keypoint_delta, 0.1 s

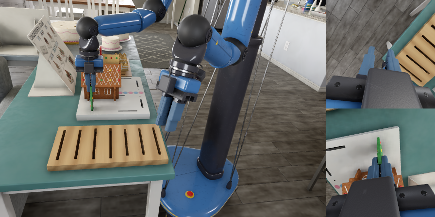R -236 429 852, 0 100 0, -98 0 -19, 7. L 39 331 500, -19 94 -28, -63 10 77, 26. Base. Camera 549, 5 50 86, 100 -9 0

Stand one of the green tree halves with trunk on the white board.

R500505500505499502496499500 L500500500 B500500500
